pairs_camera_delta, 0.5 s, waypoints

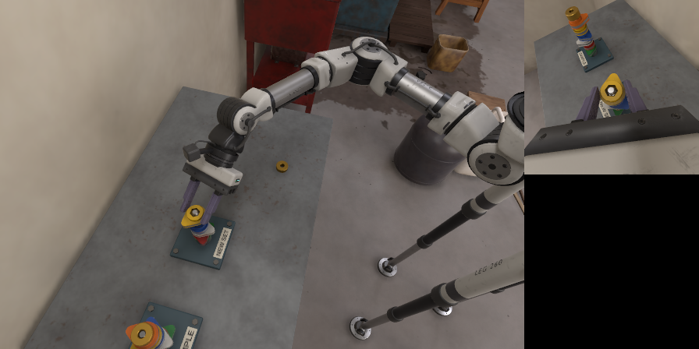R -143 81 648, -42 89 19, -85 -46 25, 43. Base. Camera 753, 4 -54 -84

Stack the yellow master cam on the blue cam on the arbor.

position x=-1 y=+15 z=+23 rotation rx=+0.0 ry=+0.0 rz=+0.1 grip=+21 | base forward=+0 left=+0 turn_left=+0.0
